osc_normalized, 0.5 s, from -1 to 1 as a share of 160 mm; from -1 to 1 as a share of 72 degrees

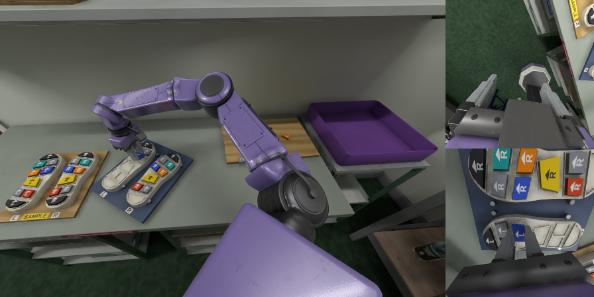R 615 -201 917, 0 0 -100, -35 94 0, 23. L 484 332 1131, 0 0 -100, 0 -100 0, 94. Base. Head -54 48. Camera 96 -64 1417, 39 -54 -75, -81 -59 0

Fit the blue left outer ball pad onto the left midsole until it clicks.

[-0.005, 0.000, -0.022, 0.000, 0.000, -0.007, 0.99, 0.000, 0.000, 0.000, 0.000, 0.000, 0.000, -1.00, 0.000, 0.000, 0.000, 0.000, 0.000]
